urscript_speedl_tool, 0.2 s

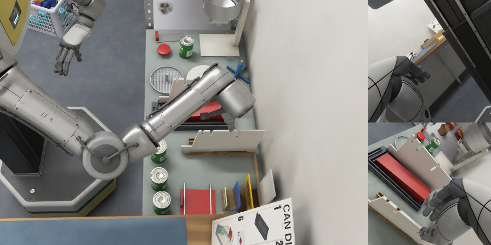R 191 989 557, 21 96 -21, -5 22 97, 20, tips 16 32 134, 25 69 135, 6 69 135, -11 44 71. L -363 1099 848, -17 89 -42, 33 45 83, 104, tips 9 10 133, 25 -112 135, 7 -113 135, -11 -113 131. Base. Camera 1188, 4 87 49, 100 -5 0

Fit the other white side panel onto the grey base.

speedl(in_tool([0.001, -0.020, 0.054, 0.00, 0.00, 0.03]), a=5) # right
rq_move(206) # right
set_thumb([0.000, 0.000, 0.000]) # right
set_index([0.000, 0.000, 0.000]) # right
set_middle([0.000, 0.000, 0.000]) # right
set_ring([0.000, 0.000, 0.000]) # right
speedl(in_tool([-0.001, -0.002, 0.001, 0.00, 0.00, 0.00]), a=5) # left
rq_move(0) # left
set_thumb([0.000, 0.000, 0.000]) # left
set_index([0.000, 0.000, 0.000]) # left
set_middle([0.000, 0.000, 0.000]) # left
set_ring([0.000, 0.000, 0.000]) # left
set_base([0.000, 0.000, 0.00])
